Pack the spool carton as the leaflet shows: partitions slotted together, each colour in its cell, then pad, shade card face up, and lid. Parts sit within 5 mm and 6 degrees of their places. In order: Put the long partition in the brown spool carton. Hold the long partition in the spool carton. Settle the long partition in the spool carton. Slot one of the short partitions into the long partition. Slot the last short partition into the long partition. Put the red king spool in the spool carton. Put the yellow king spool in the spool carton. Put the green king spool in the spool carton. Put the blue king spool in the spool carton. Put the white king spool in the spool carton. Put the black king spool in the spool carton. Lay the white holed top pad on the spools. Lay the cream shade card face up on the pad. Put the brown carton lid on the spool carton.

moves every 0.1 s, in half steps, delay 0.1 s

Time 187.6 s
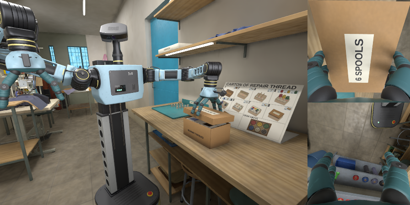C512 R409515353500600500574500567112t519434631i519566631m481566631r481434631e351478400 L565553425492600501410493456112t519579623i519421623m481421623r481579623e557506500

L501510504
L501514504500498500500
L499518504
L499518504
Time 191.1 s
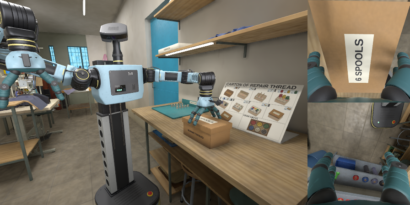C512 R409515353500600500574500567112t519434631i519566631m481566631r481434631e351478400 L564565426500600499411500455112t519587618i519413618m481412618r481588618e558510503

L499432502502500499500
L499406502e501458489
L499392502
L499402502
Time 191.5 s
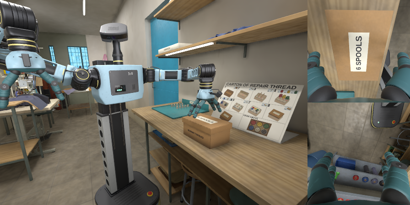C512 R409515353500600500574500567112t519434631i519566631m481566631r481434631e351478400 L563551426501600500411501455112t519587618i519413618m481412618r481588618e558505502

L499424502
L501456502
hold
hold
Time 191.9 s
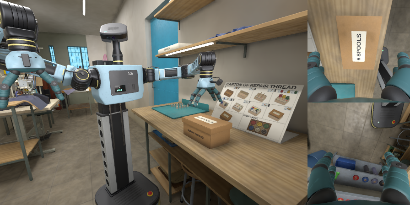C512 R409515353500600500574500567112t519434631i519566631m481566631r481434631e351478400 L563541426501600500411501455112t519587618i519413618m481412618r481588618e557501501

hold
L499498504
hold
hold
hold
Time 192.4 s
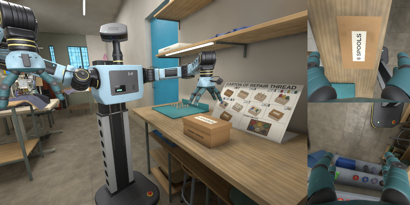C512 R409515353500600500574500567112t519434631i519566631m481566631r481434631e351478400 L563541426501600500411501455112t519587618i519413618m481412618r481588618e557501501

hold
hold
hold
hold
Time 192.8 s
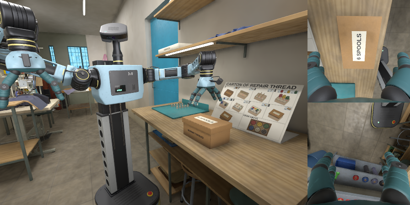C512 R409515353500600500574500567112t519434631i519566631m481566631r481434631e351478400 L563541426501600500411501455112t519587618i519413618m481412618r481588618e558501501

hold
hold
hold
hold
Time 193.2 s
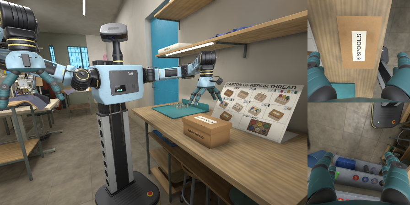C512 R409515353500600500574500567112t519434631i519566631m481566631r481434631e351478400 L563541426501600500411501455112t519587618i519413618m481412618r481588618e558501501

done
